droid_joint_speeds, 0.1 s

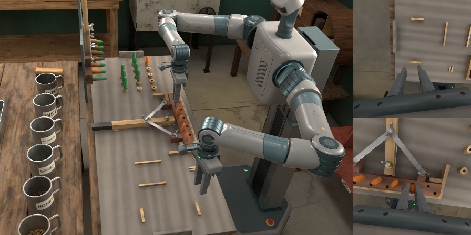R joints 83 31 -86 125 -95 94 -86, 469 -92 92, 0 0 -100, 0 -100 0, 15. L joints 116 75 -111 105 -83 91 -141, 517 514 180, 0 -1 -100, 19 -98 1, 34. Torso joints 742. Base. Camera 861 1321 1204, -21 -74 -64, -97 21 8

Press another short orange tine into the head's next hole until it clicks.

[-0.10, 0.00, -0.07, -0.02, -0.14, -0.05, -0.02, 1.00, 0.00, 0.00, 0.00, 0.00, 0.00, 0.00, 0.00, 0.73, 0.000, 0.000, 0.000, 0.00]
